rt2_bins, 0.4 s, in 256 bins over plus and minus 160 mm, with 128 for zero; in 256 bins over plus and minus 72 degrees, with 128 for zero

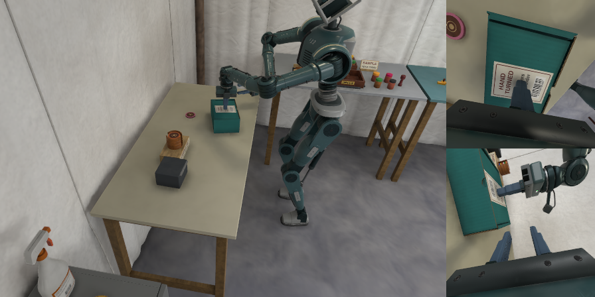R 457 -46 143, 88 47 -1, 1 1 100, 40. L 531 96 101, 2 0 -100, -99 -16 -2, 0. Base. Camera 465 1625 1011, 4 -78 -62, -100 -7 3

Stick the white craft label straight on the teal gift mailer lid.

0 128 128 127 128 128 128 162 128 128 128 128 128 128 255 128 128 128
